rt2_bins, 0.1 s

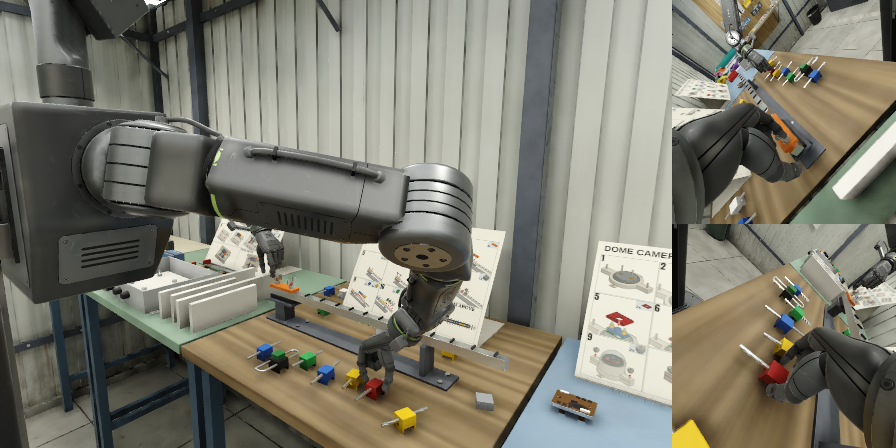R 434 -266 29, -1 0 -100, 1 100 0, 20, tips 13 17 105, 13 62 105, 6 36 62, -8 34 55, -18 33 50. L 554 199 129, 0 0 -100, 18 98 0, 24, tips 12 -14 104, 13 -65 105, 6 -36 62, -8 -34 55, -18 -33 50. Base. Camera -132 -663 454, 74 65 -17, 66 -75 -1

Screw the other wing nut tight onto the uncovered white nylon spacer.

0 128 128 127 128 128 128 210 128 134 128 128 124 128 128 128 128 128 128 128 128 128 128 125 126 128 128 128 128 227 128 128 128 128 128 128 128 128 128 128 128 128 128 128 128 128 128 128
